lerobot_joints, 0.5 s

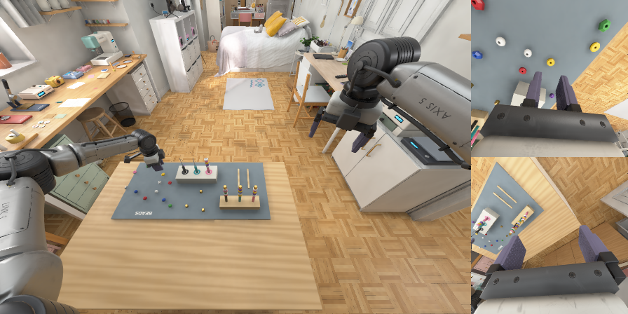R joints 112 5 -98 54 -69 98 -131, 623 -13 431, 0 0 -100, 0 -100 0, 94. L joints 80 79 -103 81 92 -67 -43, 437 621 89, 0 0 -100, 69 72 0, 28. Torso joints 375. Base. Camera 226 42 702, 56 35 -75, 53 -85 0
{"right_j1.pos": 111.6, "right_j2.pos": 4.9, "right_j3.pos": -97.7, "right_j4.pos": 53.9, "right_j5.pos": -69.2, "right_j6.pos": 98.1, "right_j7.pos": -131.0, "right_grip.pos": 100, "left_j1.pos": 79.6, "left_j2.pos": 79.3, "left_j3.pos": -102.8, "left_j4.pos": 80.7, "left_j5.pos": 92.1, "left_j6.pos": -67.1, "left_j7.pos": -42.7, "left_grip.pos": 30, "t1.pos": 374.7, "forward.pos": 0.0, "left.pos": 0.0, "turn_left.pos": 0.0}

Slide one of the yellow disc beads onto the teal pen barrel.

{"right_j1.pos": 111.6, "right_j2.pos": 5.0, "right_j3.pos": -97.7, "right_j4.pos": 53.9, "right_j5.pos": -69.2, "right_j6.pos": 98.1, "right_j7.pos": -131.0, "right_grip.pos": 100, "left_j1.pos": 74.3, "left_j2.pos": 77.0, "left_j3.pos": -103.8, "left_j4.pos": 76.9, "left_j5.pos": 93.5, "left_j6.pos": -60.8, "left_j7.pos": -46.6, "left_grip.pos": 30, "t1.pos": 374.7, "forward.pos": 0.1, "left.pos": -0.1, "turn_left.pos": 0.0}
